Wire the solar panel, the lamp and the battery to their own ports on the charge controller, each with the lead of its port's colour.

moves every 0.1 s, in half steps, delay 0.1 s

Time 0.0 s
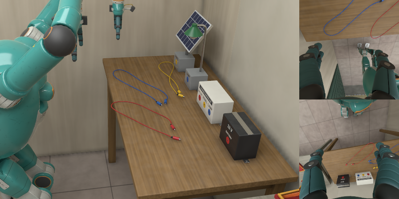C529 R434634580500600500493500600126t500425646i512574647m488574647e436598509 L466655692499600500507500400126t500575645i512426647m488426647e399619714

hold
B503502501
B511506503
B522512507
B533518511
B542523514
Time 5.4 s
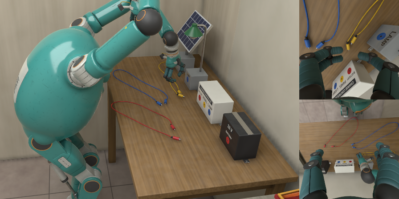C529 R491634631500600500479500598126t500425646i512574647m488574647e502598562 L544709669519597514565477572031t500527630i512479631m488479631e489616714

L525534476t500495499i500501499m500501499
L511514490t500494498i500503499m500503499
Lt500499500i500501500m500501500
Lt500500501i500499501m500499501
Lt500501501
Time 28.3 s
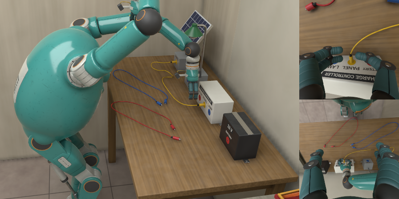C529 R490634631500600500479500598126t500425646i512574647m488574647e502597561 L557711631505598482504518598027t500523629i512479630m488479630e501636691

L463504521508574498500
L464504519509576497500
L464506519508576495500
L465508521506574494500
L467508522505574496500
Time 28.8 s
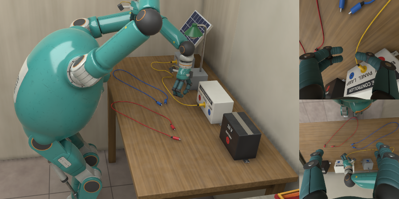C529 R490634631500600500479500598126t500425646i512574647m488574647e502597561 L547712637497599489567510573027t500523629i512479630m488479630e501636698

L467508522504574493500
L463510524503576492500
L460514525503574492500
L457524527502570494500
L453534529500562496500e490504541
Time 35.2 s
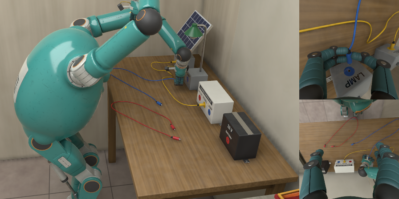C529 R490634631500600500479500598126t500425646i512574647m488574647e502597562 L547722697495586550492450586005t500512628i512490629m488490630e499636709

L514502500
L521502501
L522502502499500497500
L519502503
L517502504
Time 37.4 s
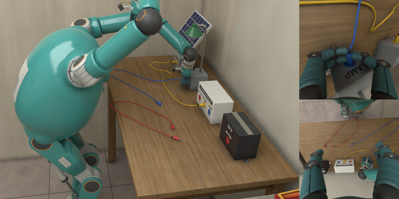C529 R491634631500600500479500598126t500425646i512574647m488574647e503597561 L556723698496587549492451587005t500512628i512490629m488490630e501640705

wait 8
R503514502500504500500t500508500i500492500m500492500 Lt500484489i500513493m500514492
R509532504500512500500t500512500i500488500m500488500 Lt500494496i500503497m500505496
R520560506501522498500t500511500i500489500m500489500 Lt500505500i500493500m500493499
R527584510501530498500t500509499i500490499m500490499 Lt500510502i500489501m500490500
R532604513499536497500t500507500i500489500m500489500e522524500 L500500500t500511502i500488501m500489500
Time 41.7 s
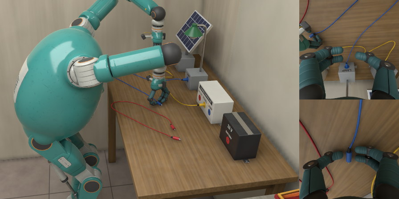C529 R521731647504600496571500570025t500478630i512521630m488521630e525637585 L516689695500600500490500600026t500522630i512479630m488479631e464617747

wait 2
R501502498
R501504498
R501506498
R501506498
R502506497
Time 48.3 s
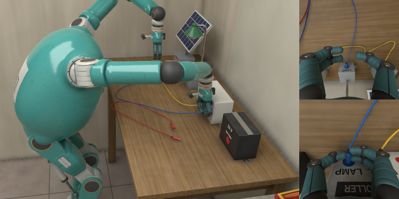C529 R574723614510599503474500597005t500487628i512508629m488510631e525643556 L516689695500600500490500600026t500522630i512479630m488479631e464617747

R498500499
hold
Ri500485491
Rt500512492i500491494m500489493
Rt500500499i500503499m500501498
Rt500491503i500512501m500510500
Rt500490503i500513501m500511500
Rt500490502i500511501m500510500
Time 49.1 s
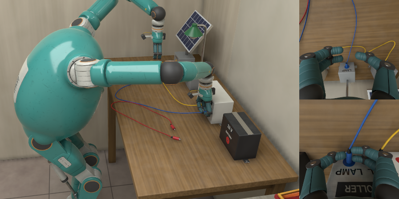C529 R573723614510600502474500597015t500483629i512515630m488515630e525643556 L516689695500600500490500600026t500522630i512479630m488479631e464617747

R502500501t500496499i500505500m500504500
R502500501i500501500
R500498500t500501499
R496486500
R489472498e496480495
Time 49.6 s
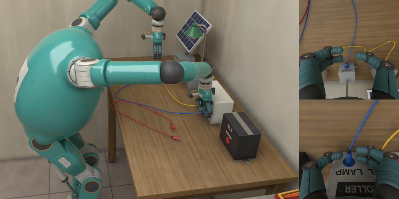C529 R573722613510600502474500597027t500477629i512522630m488522630e525643556 L516689695500600500490500600026t500522630i512479630m488479631e464617747

R470454491e486464477
R447446478499504502500e478456457
R435458453501518503500e467462436
R431484427500530504500e462476423
R434500410500538504500e454484416
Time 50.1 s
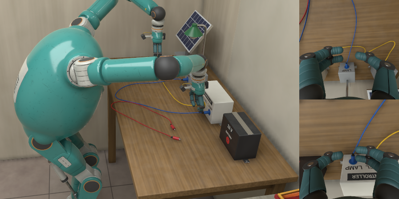C529 R561712606509600502483500598027t500478629i512521630m488521630e520634547 L516689695500600500490500600026t500522630i512479630m488479631e464616747

R437508405500544504500
R442510406500546504500
R444518407500542504500
R448532414500534504500
R458540428501524503500
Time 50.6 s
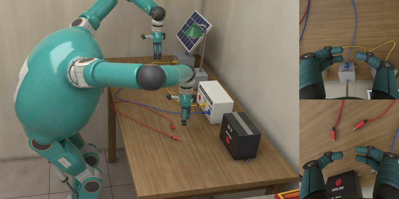C529 R545715581506600499521500598027t500478629i512521630m488521630e506633525 L516689695500600500490500600026t500522630i512479630m488479631e464617747

R472536451
R485528471499504502500
R493516488
hold
hold
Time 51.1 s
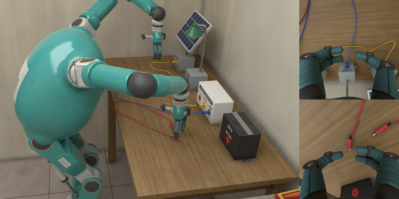C529 R539722572505600499529500596027t500478629i512521630m488521630e499636516 L516689695500600500490500600026t500522630i512479630m488479631e464617747

R499504502
R495512504
R490522505e507498507
R486530507
R486534507501498498500
R487536506
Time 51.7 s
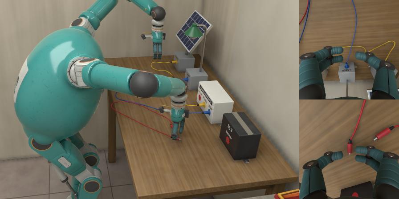C529 R538726573505600498529500596027t500478629i512521630m488521630e500636517 L516689695500600500490500600026t500522630i512479630m488479631e464617747

R491526503
R493516503
hold
Ri500500501
hold
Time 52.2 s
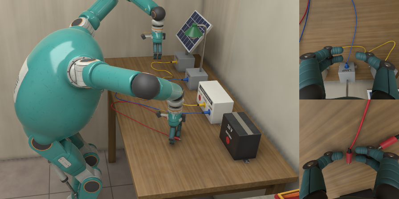C529 R536732574505600499528500596026t500478629i512521629m488521630e501638518 L516689695500600500490500600026t500522630i512479630m488479631e464617747

Rt500500501i500500502
Rt500503501i500497502m500496501
R498504499t500504500i500496501m500495500
R498506499t500504500i500496501m500495500
Rt500503500i500496501m500495500
Rt500503500i500496501m500495500
Ri500496501m500495500
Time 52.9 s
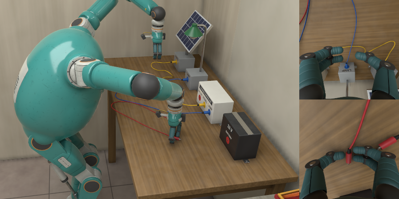C529 R536732574505600499529499596016t500482629i512516630m488516631e501638518 L516689695500600500490500600026t500522630i512479630m488479631e464617747

Rt500503501i500496501m500495500
Rt500503501i500496501m500495500
Rt500503501i500496501m500495500
Rt500498500i500496501m500501500
Ri500496500m500501499
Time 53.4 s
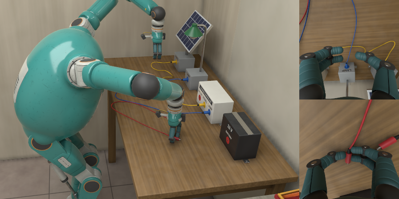C529 R536732574506600499528499596009t500485630i512511630m488511631e501638518 L516689695500600500490500600026t500522630i512479630m488479631e464617747

Ri500495500
hold
Ri500496501
Rt500508497i500496498m500494497
Rt500515492i500491495m500489494
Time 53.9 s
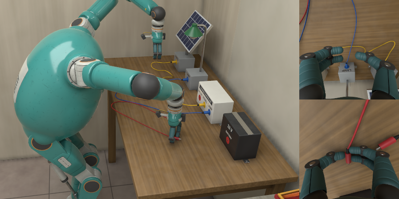C529 R536732575506600499528499596010t500483629i512507630m488512630e501638518 L516689695500600500490500600026t500522630i512479630m488479631e464617747

Rt500520487i500487491m500484490
Rt500519488m500485491
Ri500486492
hold
Rm500484491
R499500497
R501488498
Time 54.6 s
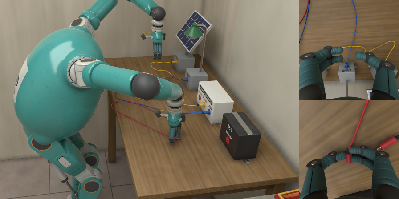C529 R536732574505600499529499596005t500487628i512508629m488510630e501638518 L516689695500600500490500600026t500522630i512479630m488479631e464617747

R504468498
R516438489500492500500
R535424475500482500500
R566438457497468501500
R591462440497454501500
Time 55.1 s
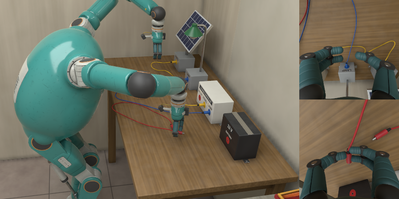C529 R539721572505600499523499597005t500487628i512508629m488510630e497635515 L516689695500600500490500600026t500522630i512479630m488479631e464617747

R605482432499450502500
R607494438500452500500e526504522
R601516458498462499500e544510538
R592534483498476499500
R565538499498488499500
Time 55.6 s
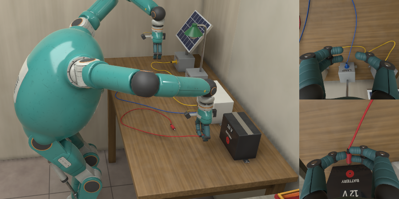C529 R565717557505600501483500599005t500487628i512508629m488510630e502636519 L516689695500600500490500600026t500522630i512479630m488479631e464617747

R540528504
R517514504
R506504502
hold
hold
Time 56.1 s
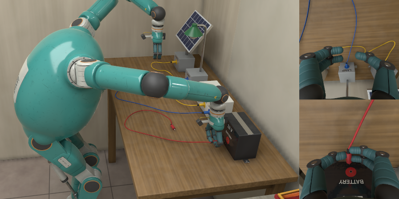C529 R576722557505600501478500597005t500487628i512508629m488510630e509640526 L516689695500600500490500600026t500522630i512479630m488479631e464617747

R505502503
R513502506
R521502509500502500500
R525500509
R522500510
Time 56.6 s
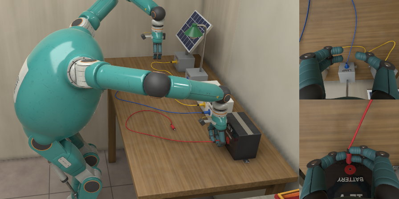C529 R579723558505600501479500598005t500487628i512508629m488510630e511641528 L516689695500600500490500600026t500522630i512479630m488479631e464617747

R519500507
R517500504
R515500503
R512500503
R514500504
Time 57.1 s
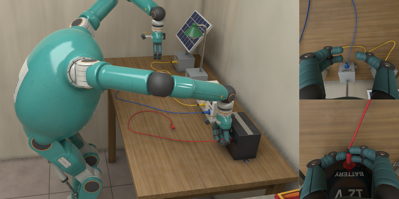C529 R583723560505600501479500598005t500487628i512508629m488510630e514643532 L516689695500600500490500600026t500522630i512479630m488479631e464617747

R517500504501500498500
R518500505
R517500504
hold
hold
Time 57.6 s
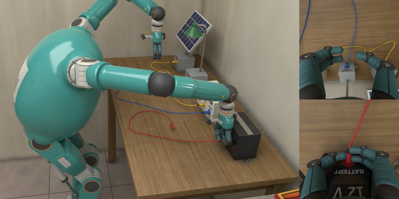C529 R585723560505600501479500598005t500487628i512508629m488510630e516644534 L516689695500600500490500600026t500522630i512479630m488479631e464617747

R503500499
R496500500
R496502500
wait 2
Rt500516490i500487493m500486492
Rt500507496i500497497m500495496
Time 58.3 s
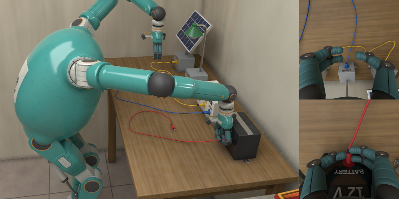C529 R585723560506600501479500598005t500487628i512508630m488510630e515644533 L516689695500600500490500600026t500522630i512479630m488479631e464617747

Rt500495500i500509500m500506500
R498502499t500491502i500513501m500510501
Rt500490502i500514501m500511501
Rt500493501i500508501m500507500
Rt500498500i500503500m500503500
hold
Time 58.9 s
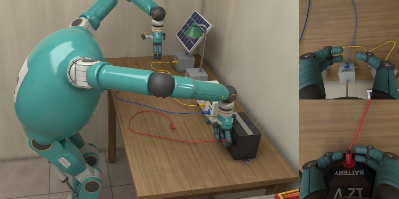C529 R585723560506600501479500598027t500477630i512521630m488521631e515644533 L516689695500600500490500600026t500522630i512479630m488479631e464617747

hold
hold
R498492499e499488502
R494478498
R478460498500502500500
R451448495500506500500
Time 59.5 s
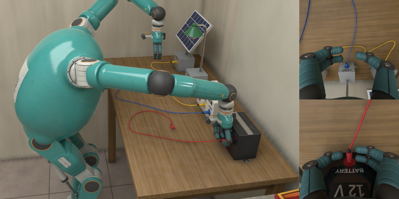C529 R584721560506600501479500598027t500477630i512522630m488521631e515642533 L516689695500600500490500600026t500522630i512479630m488479631e464617747

R432448506500522500500
R418470531502550501500
R419490552502570501500
R423502560501576503500e488476497
R429506562501578503500
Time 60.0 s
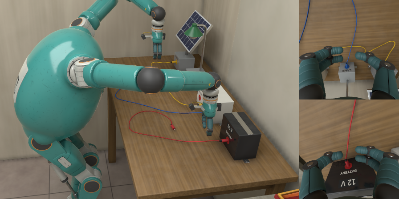C529 R566712565506600500511500599027t500477630i512522630m488521631e505634523 L516689695500600500490500600026t500522630i512479630m488479631e464617747

R433506564502578501500
R434508562500578500500
R433510564500578500500
R433518564502572501500
R434532562502560501500e523494534
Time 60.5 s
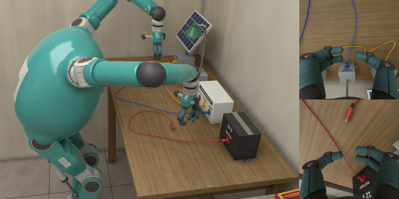C529 R548714581504600495573500568027t500477630i512522630m488521631e506631526 L516689695500600500490500600026t500522630i512479630m488479631e464617747

R447538549502540501500
R467532533502520501500
R483522515
R492510505
hold
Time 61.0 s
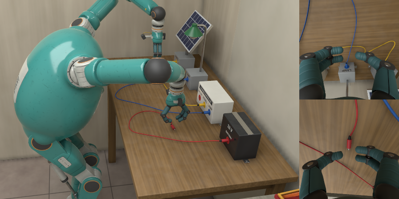C529 R536721593502600495591500542027t500477630i512522630m488521631e511631533 L516689695500600500490500600026t500522630i512479630m488479631e464617747

hold
hold
R501506503
R500514504500502500500
R499524509500504500500
R498532511500504500500
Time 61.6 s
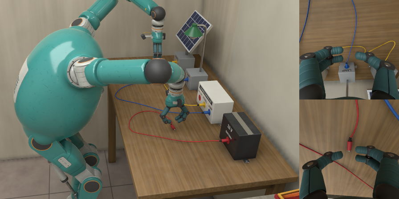C529 R536723593502600495591500542027t500477630i512522630m488521631e512632534 L516689695500600500490500600026t500522630i512479630m488479631e464617747

R497536512
R498536511501502498500
R497526508
R498516503
R499508502
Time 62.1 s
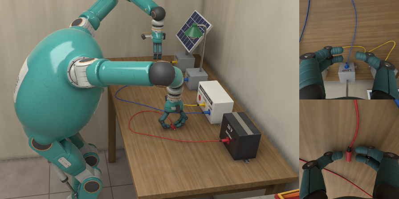C529 R535731596502600495592500539027t500477630i512522630m488521631e516636537 L516689695500600500490500600026t500522630i512479630m488479631e464617747

Ri500500501
hold
Rm500499500
Rt500505501i500497501m500496500
Ri500496501m500495500
Ri500496501m500495500
Rt500503500i500496501m500495500
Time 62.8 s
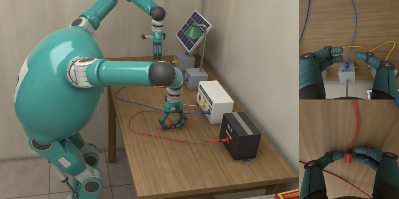C529 R535732596502600496592499539021t500481629i512519630m488519631e516636537 L516689695500600500490500600026t500522630i512479630m488479631e464617747

Ri500496501m500495500
Rt500502500i500496501m500495500
Rt500503500i500496501m500495500
Rt500503501i500496501m500495500
Rt500499501i500496501m500499500
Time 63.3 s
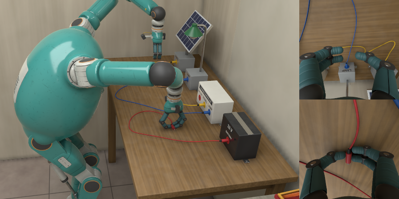C529 R535732596502600496592499539012t500484629i512513630m488512631e516636537 L516689695500600500490500600026t500522630i512479630m488479631e464617747

Rt500498500i500496500
Ri500495500m500501499
Ri500495500
hold
Ri500498501
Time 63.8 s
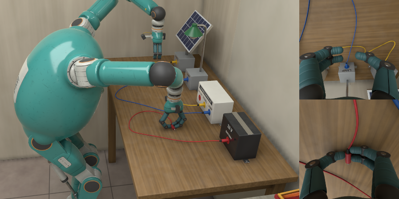C529 R535732596503600496592499539010t500483629i512509630m488512631e516636538 L516689695500600500490500600026t500522630i512479630m488479631e464617747

Rt500508497i500496498m500494498
Rt500515492i500490494m500488494
Rt500520487i500486490m500484490
Rt500519488i500485491
hold
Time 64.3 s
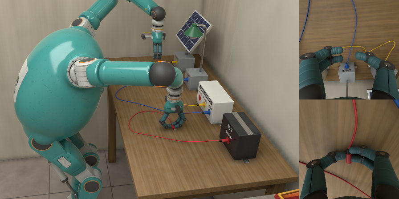C529 R535732596502600496592499539006t500486628i512508629m488510630e516636538 L516689695500600500490500600026t500522630i512479630m488479631e464617747

hold
R498488499m500484491
R499470502497498501500e494478501
R505442518500486500500
R509428537500470500500
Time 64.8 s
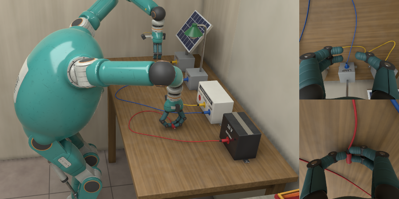C529 R535729596502600495592500540005t500487628i512508630m488510630e515634537 L516689695500600500490500600026t500522630i512479630m488479631e464617747

R517444563499450502500
R521468582499432502500
R524486592499422502500e531500577
R524492592500422500500e528506578
R524492592500422500500e525512576
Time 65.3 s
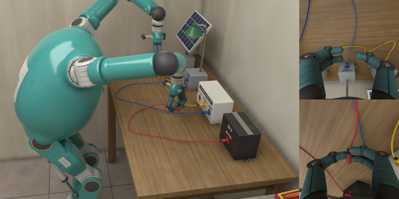C529 R540717613503600496562501579005t500487628i512508630m488510630e519630550 L516689695500600500490500600026t500522630i512479630m488479631e464617747

R523494591500422500500e522516573
R529498592500422500500e520518580
R534504591500426500500
R550522575500442500500
R561536553501462498500
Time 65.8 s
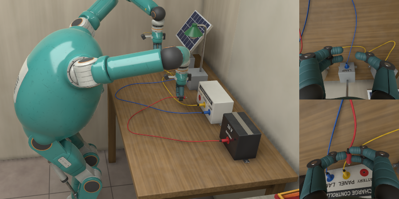C529 R547716638504600499495501600005t500487628i512508630m488510630e525635571 L516689695500600500490500600026t500522630i512479630m488479631e464617747

R553538529501482498500
R536528511
R518514502
hold
hold
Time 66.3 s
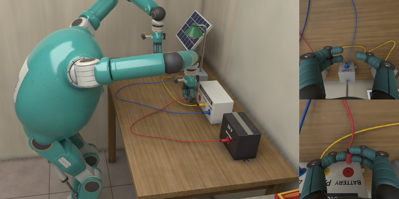C529 R558723646504600500478501598005t500487628i512508630m488510630e527645581 L516689695500600500490500600026t500522630i512479630m488479631e464617747

hold
R506498499
R513498499503500499500
R519496500
R522496500
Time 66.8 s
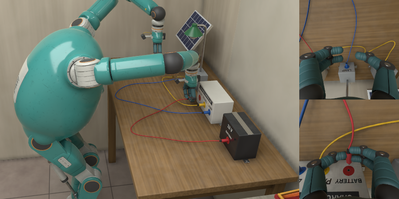C529 R560723646505600501478500598005t500487628i512508630m488510630e527645581 L516689695500600500490500600026t500522630i512479630m488479631e464617747

R518496502
R515498503
R515500503e498498511
R513502501
R512500503
